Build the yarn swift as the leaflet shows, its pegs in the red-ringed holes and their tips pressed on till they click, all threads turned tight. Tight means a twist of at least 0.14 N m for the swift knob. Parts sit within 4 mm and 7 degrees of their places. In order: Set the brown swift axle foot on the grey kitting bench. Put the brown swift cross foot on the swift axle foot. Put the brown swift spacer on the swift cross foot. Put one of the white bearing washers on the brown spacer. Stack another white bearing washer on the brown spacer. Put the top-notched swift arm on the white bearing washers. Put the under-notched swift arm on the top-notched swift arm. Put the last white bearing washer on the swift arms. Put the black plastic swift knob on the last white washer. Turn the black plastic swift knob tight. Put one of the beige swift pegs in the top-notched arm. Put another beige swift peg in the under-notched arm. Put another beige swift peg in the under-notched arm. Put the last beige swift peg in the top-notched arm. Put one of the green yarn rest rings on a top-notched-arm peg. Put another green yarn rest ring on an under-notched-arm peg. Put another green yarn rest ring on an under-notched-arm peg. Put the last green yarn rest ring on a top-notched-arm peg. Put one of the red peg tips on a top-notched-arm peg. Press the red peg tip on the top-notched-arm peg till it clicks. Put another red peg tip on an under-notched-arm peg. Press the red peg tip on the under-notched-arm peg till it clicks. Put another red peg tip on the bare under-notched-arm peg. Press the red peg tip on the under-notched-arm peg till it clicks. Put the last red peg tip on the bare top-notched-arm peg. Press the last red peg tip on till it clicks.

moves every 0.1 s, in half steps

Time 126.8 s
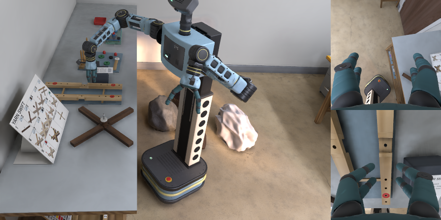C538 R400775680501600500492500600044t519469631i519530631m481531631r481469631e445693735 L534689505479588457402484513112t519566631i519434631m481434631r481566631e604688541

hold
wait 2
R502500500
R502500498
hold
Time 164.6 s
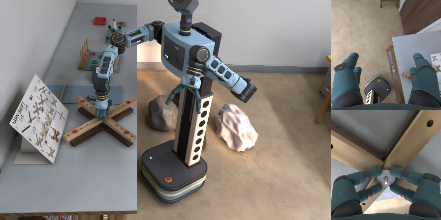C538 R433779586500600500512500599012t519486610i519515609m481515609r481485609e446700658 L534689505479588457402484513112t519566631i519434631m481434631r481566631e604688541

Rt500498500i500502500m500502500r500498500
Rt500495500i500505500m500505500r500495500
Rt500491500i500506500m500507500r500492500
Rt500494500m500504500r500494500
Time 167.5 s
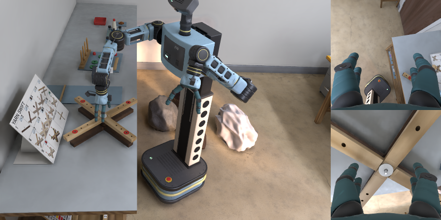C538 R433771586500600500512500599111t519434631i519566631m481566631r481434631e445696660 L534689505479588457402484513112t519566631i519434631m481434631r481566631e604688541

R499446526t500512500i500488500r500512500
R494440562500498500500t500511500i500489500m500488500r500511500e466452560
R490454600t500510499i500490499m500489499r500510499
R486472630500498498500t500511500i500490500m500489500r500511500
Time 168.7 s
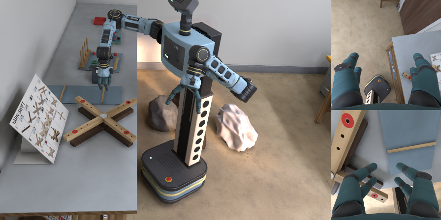C538 R427761641500600499508501600037t519475631i519528632m481527631r481472632e436686715 L534689505479588457402484513112t519566631i519434631m481434631r481566631e604688541

R487502650502496500500m500499500r500502500
R487500648t500506498i500495498m500493498r500505498
R487500648t500501500i500498500m500499500r500502500
R487500648502498498500i500498500m500498500
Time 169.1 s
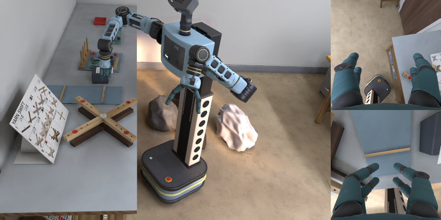C538 R425761665500600499506501600028t519479630i519523631m481523631r481477631e446689738 L534689505479588457402484513112t519566631i519434631m481434631r481566631e604688541

R487502650502496498500
R487502650
R487502650
R487500650502498500500
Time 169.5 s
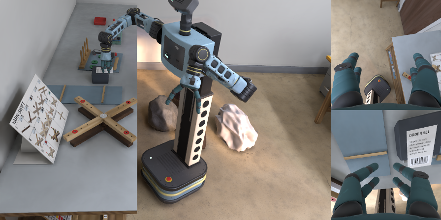C538 R423761689500600499505501600030t519477631i519523631m481523631r481477631e463695754 L534689505479588457402484513112t519566631i519434631m481434631r481566631e604688541

R487500650502496500500
R487500650e596528541
R487500650e588524532
R487500650504498501500e579520524
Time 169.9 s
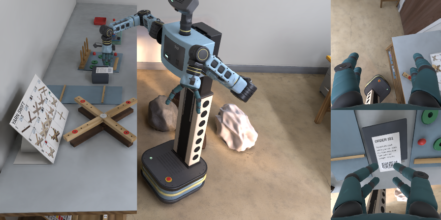C538 R420761714500600498503502600030t519477631i519523631m481523631r481477631e480700762 L534689505479588457402484513112t519566631i519434631m481434631r481566631e604688541

R487500650e568514518
R487502650502496500500e553514511
R487500650e543506509
R487500650502496500500e530506504
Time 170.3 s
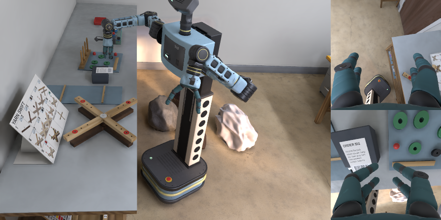C538 R418761738500600499501501600030t519477631i519523631m481523631r481477631e489702764 L534689505479588457402484513112t519566631i519434631m481434631r481566631e604688541

R488500651e518498504
R488500651e508498502
R489504649502498500500e498500500
R487514646502498500500e486498497
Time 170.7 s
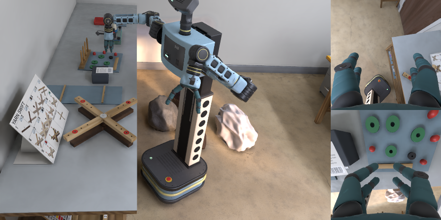C538 R415761762500600498500502600030t519477631i519523631m481523631r481477631e491702765 L534689505479588456402484513112t519566631i519434631m481434631r481566631e604688541

R488534640502496500500e474498495
R491564618e463504493
R492590592504498501500e462510488
R497594558
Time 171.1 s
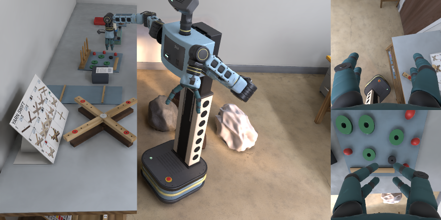C538 R413771782501600498498502600030t519477631i519523631m481523631r481477631e486703763 L534689505479588456402484513112t519566631i519434631m481434631r481566631e604688541

R500580533
R501550516
R502524509
hold
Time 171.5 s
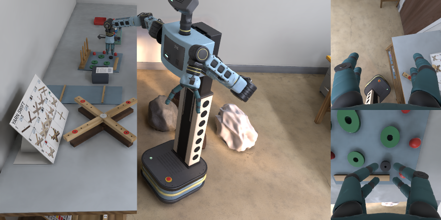C538 R413781786501600499498501600030t519477631i519523631m481523631r481477631e482704762 L533689505479588456402484513112t519566631i519434631m481434631r481566631e604688541

hold
R502500500
hold
R502508498
R503526495
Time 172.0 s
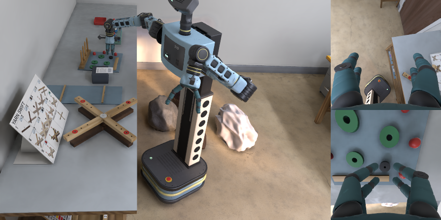C538 R413782786500600500498500600030t519477631i519523631m481523631r481477631e482704762 L534689505479588456402484513112t519566631i519434631m481434631r481566631e604688541

R503540495
R501546496
R502542498e487514493
R502534500e493514493
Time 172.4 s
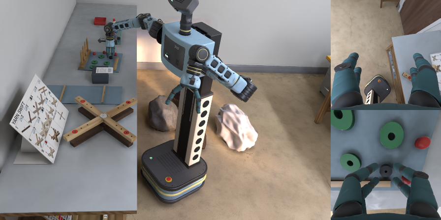C538 R413788785500600500498500600030t519477631i519523631m481523631r481477631e480706761 L534689505479588456402484513112t519566631i519434631m481434631r481566631e604688541

R502522500
R502512500
hold
hold
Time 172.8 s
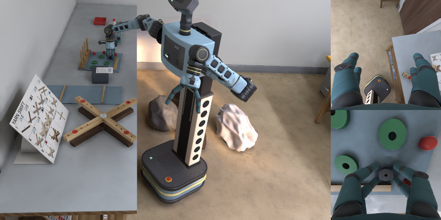C538 R413792785500600500498500600030t519477631i519523631m481523631r481477631e479707760 L534689505479588456402484513112t519566631i519434631m481434631r481566631e604688541

Rt500506500i500494500m500495500r500506500
hold
Rt500506500i500494500m500495500r500506500
Rt500506500i500494500m500495500r500506500
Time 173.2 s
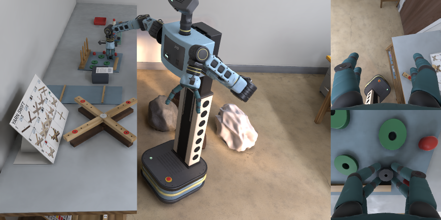C538 R413792785500600500498500600019t519482631i519518631m481519631r481482631e479707760 L534689505479588456402484513112t519566631i519434631m481434631r481566631e604688541

Rt500506500i500494500m500495500r500506500
Rt500506500i500494500m500495500r500506500
Rt500506500i500494500m500495500r500506500
Rt500506500i500494500m500499500r500506500
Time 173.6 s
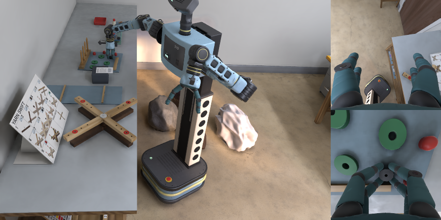C538 R413792785500600500498500600008t519489632i519513632m481515631r481487632e479707760 L534689505479588456402484513112t519566631i519434631m481434631r481566631e604688541

Rt500506499i500499499r500501499
Rt500503498i500496498m500496498r500504498
Rt500505497i500491496m500490497r500509496
Rt500507496i500486494m500486495r500513494
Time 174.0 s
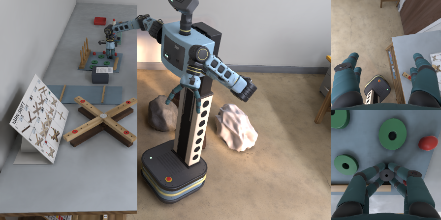C538 R413792785500600500498500600004t519492631i519512631m481514631r481489631e479707760 L534689505479588456402484513112t519566631i519434631m481434631r481566631e604688541

hold
hold
Ri500488495
Rr500512495
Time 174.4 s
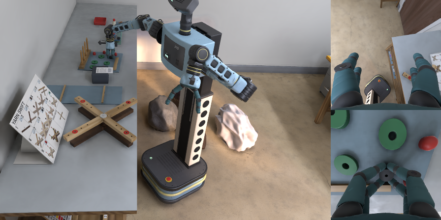C538 R413792785500600500498500600001t519493630i519510631m481512631r481491631e479707760 L534689505479588456402484513112t519566631i519434631m481434631r481566631e604688541

R503500496t499506497m500489495
Ri500488495
hold
Rt499507497i500487494
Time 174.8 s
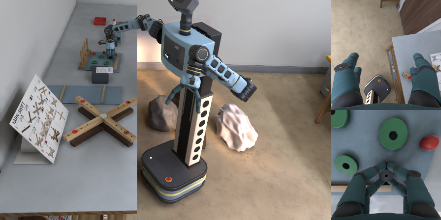C538 R413792785500600500498500600001t519493630i519510631m481511630r481491630e479707761 L534689505479588456402484513112t519566631i519434631m481434631r481566631e604688541

Rr500512494
hold
hold
R502488500
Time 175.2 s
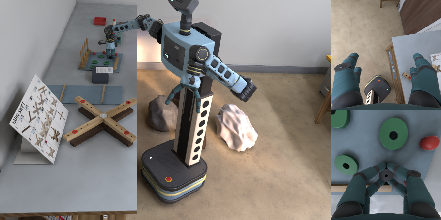C538 R413792785500600500498500600001t519493630i519510631m481511630r481492630e479707761 L534689505479588456402484513112t519566631i519434631m481434631r481566631e604688541

R502474500
R502452498
R504434491
R506418471500498500500
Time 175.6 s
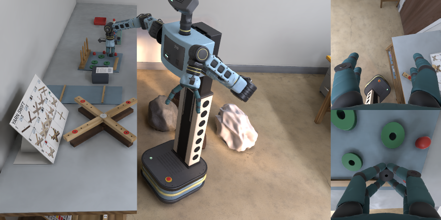C538 R413786784500600500498500600001t519493630i519510631m481511630r481492630e482705762 L533689505480588456402484513112t519566631i519434631m481434631r481566631e604688541

R508412449500496500500e542488514
R512424417500492500500
R516442389500490500500
R520464369500488500500e533498507
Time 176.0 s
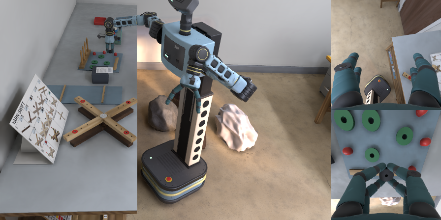C538 R415773773500600500494500600001t519493630i519510631m481511630r481492630e489703764 L534689505480588456402484513112t519566631i519434631m481434631r481566631e604688541

R519476361500488500500e518498504
R520484357498488500500e506500501
R521486355498488498500e492500498
R521488355498488498500
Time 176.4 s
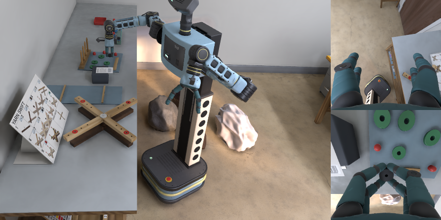C538 R418770750500600501488499599001t519493630i519510631m481511630r481492630e492703765 L534689505480588456402484513112t519566631i519434631m481434631r481566631e604688541

R521488355498488500500
R521488355498488500500
R523488356496488499500e449494488
R521488355496488499500e438494484
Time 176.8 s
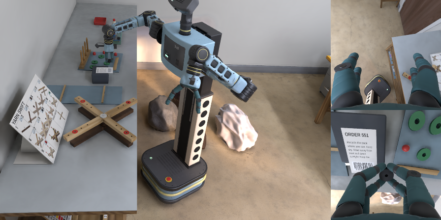C538 R420768726500600501481499598001t519493630i519510631m481511630r481492630e486701764 L534689505479588456402484513112t519566631i519434631m481434631r481566631e604688541

R521488355496488499500e427490477
R520490357498488500500e414484469
R520488357498488500500
R522488358498488500500
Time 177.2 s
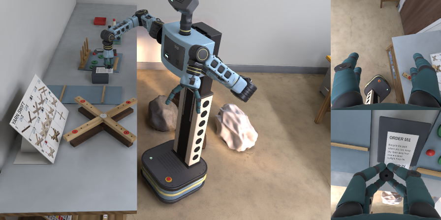C538 R423766702500600501474499597001t519493630i519510631m481511630r481492630e472698759 L534689505479588456402484513112t519566631i519434631m481434631r481566631e604688541

R523488356498490500500
R523488356498488498500
R523488356498488500500
R522488358498488500500e401460393
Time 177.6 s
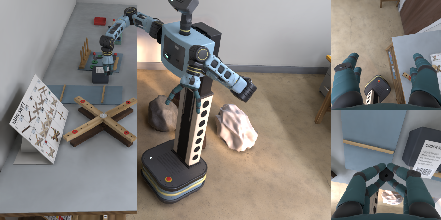C538 R426764679500600501468499595001t519493630i519510631m481511630r481492630e454692747 L534689505479588456402484513112t519566631i519434631m481434631r481566631e604688541

R522488358498488500500e409458382
R520486357498488500500
R520486357498488500500
R520486357498488500500
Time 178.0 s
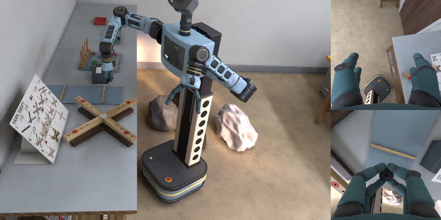C538 R429762655500600501461499592001t519493630i519510631m481511630r481492630e440686727 L534689505479588456402484513112t519566631i519434631m481434631r481566631e604688541

R523488356498488500500
R523486356498488500500
R523488356498490500500
R520486357496490501500
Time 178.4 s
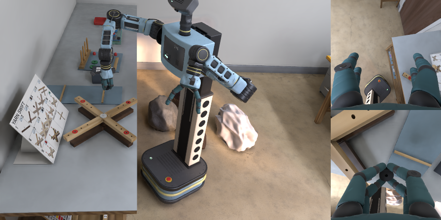C538 R432760631500600502455499589001t519493630i519510631m481511630r481492630e434684704 L534689505479588456402484513112t519566631i519434631m481434631r481566631e604688541

R520488357496488501500e504496364
R520486357496488501500
R520488357498488500500
R521490362498488500500
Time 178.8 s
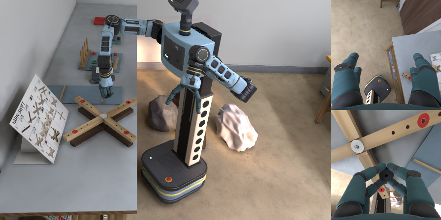C538 R435759607500600501449499586001t519493630i519510631m481511630r481492630e435684681 L534689505479588456402484513112t519566631i519434631m481434631r481566631e604688541

R519500371498488502500
R515516403
R510534439
R503530472498498502500
